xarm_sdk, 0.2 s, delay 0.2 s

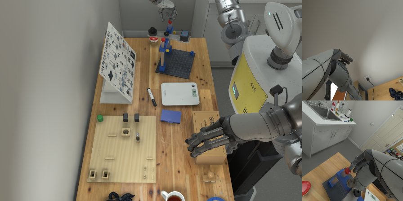R 274 -727 285, -1 1 -100, -100 0 1, 29, tips 15 28 134, 26 73 135, 7 73 136, -11 43 71. L 383 286 659, 49 3 -87, -87 -1 -49, 104, tips 9 10 133, 25 -112 135, 6 -113 135, -11 -113 131. Base. Camera 571 541 1229, -9 -58 -81, -99 16 0
right.set_servo_cartesian([274.2, -726.6, 284.5, 179.2, 0.5, -89.8])
right.set_gripper_position(242)
right.move_thumb(14.8, 27.6, 134.1)
right.move_index(25.6, 73.2, 135.4)
right.move_middle(7.1, 73.2, 135.6)
right.move_ring(-11.1, 43.4, 71.4)
left.set_servo_cartesian([383.3, 286.4, 659.3, -150.7, 1.4, -88.4])
left.set_gripper_position(850)
left.move_thumb(8.8, 10.0, 133.1)
left.move_index(24.9, -112.4, 134.8)
left.move_middle(6.5, -112.6, 135.3)
left.move_ring(-11.3, -113.2, 131.3)
base.move(0.0, 0.0, 0.0)

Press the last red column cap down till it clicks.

right.set_servo_cartesian([274.6, -724.5, 278.9, 179.2, 0.5, -89.8])
right.set_gripper_position(241)
right.move_thumb(14.3, 27.7, 134.0)
right.move_index(25.2, 72.7, 135.3)
right.move_ring(-11.1, 43.5, 71.5)
left.set_servo_cartesian([384.2, 286.5, 659.1, -150.7, 1.3, -88.4])
